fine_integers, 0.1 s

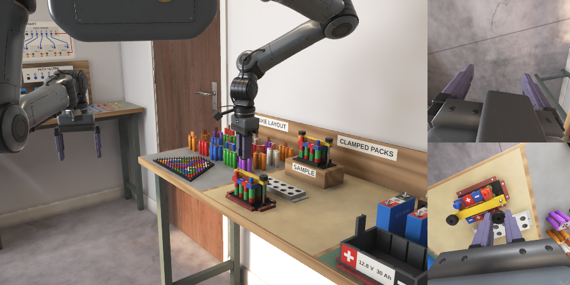R 286 -312 142, 0 0 -100, 97 23 0, 25. L 261 187 184, 0 0 -100, 0 -100 0, 94. Base. Camera -907 2 523, 95 -17 -27, -18 -98 -2
28590,-31173,14186,19483,24597,-7,2454,26092,18669,18422,-31406,1,-2,9400,0,0,0

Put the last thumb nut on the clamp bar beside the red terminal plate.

28936,-29603,13365,16482,26753,-50,1465,26066,18670,18454,-31416,1,-1,9400,6,0,0
